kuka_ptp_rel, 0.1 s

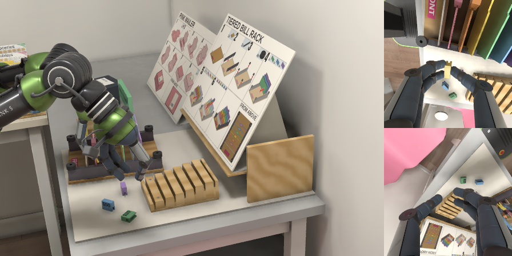R joints 21 -3 120 -5 -75 -150, 492 -357 168, 19 18 -96, -69 72 0, 21, tips 0 -19 145, 12 18 146, -12 18 146. L joints -45 11 95 -25 -79 -135, 455 -98 103, -7 -1 -100, 100 2 -7, 5, tips 0 11 144, 12 -12 146, -12 -11 146. Torso joints 694. Base. Camera 352 -1324 691, 25 88 -41, 95 -29 -5

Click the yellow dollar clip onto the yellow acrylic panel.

L: PTP_REL {A1 3.30, A2 -0.90, A3 1.43, A4 2.18, A5 0.96, A6 -3.94}
L: GRIP(0.0)
